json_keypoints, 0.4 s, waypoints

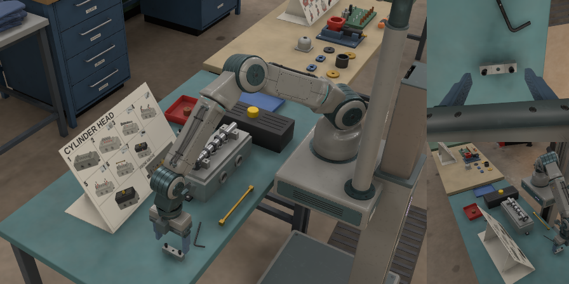R 315 568 58, 0 0 -100, -100 1 0, 84. Camera -290 1296 1144, 43 -66 -61, -84 -54 0
{"arm": {"points": [315.0, 567.8, 177.7, 366.5, 567.3, 57.5, 262.6, 568.3, 57.9]}}

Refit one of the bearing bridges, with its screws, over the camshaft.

{"arm": {"points": [312.8, 567.1, 139.1, 365.0, 567.4, 19.2, 261.2, 567.5, 19.0]}}
